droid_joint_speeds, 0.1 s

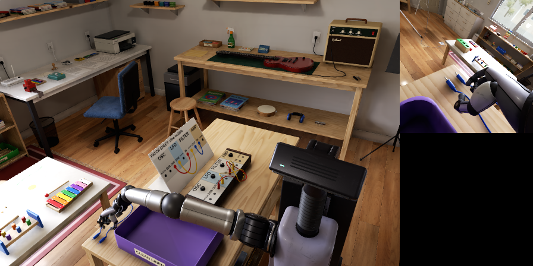R joints 131 67 -79 50 -92 49 132, 178 -776 43, 33 9 -94, 25 -97 0, 13, tips 14 22 91, 14 58 92, 6 36 63, -8 34 55. Torso joints 701. Base. Camera 750 53 1068, -73 -44 -52, -49 87 -4

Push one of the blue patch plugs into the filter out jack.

[-0.08, 0.09, 0.18, -0.13, -0.06, -0.08, 0.05, 0.84, 0.000, 0.000, 0.000, 0.000, 0.000, 0.000, 0.000, 0.000, 0.000, 0.000, 0.000, 0.000, 0.000, 0.000, 0.000, 0.00]
